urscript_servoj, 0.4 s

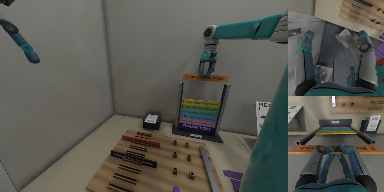R joints 2 94 7 64 91 -99 -6, 301 -738 392, 1 1 -100, 95 -32 1, 6, tips 0 -10 123, 10 0 122, 0 9 123, -9 0 123. L joints 100 27 -66 86 -78 99 -9, 418 6 465, 0 0 -100, 0 -100 0, 126, tips 0 73 123, 73 0 123, 0 -73 123, -73 0 123. Torso joints 593. Base. Head -46 17. Camera 141 -67 453, 66 -68 -30, -72 -70 0
servoj([0.0398, 1.6433, 0.1141, 1.1204, 1.5823, -1.7313, -0.1099]) # right
rq_move(243) # right
set_thumb([0.000, -0.010, 0.123]) # right
set_index([0.010, 0.000, 0.122]) # right
set_middle([0.000, 0.009, 0.123]) # right
set_ring([-0.009, 0.000, 0.123]) # right
servoj([1.7527, 0.4720, -1.1477, 1.4923, -1.3585, 1.7359, -0.1575]) # left
rq_move(0) # left
set_thumb([0.000, 0.073, 0.123]) # left
set_index([0.073, 0.000, 0.123]) # left
set_middle([0.000, -0.073, 0.123]) # left
set_ring([-0.073, 0.000, 0.123]) # left
set_torso([0.593])
set_base([0.000, 0.000, 0.0000])
set_head([-0.8000, 0.3019])

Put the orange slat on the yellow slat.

servoj([0.0225, 1.6248, 0.1250, 1.1211, 1.5838, -1.7130, -0.1220]) # right
rq_move(255) # right
set_thumb([0.000, 0.003, 0.115]) # right
set_index([-0.008, -0.003, 0.111]) # right
set_middle([0.001, -0.010, 0.111]) # right
set_ring([0.009, -0.003, 0.112]) # right
set_base([0.000, 0.000, 0.0003])
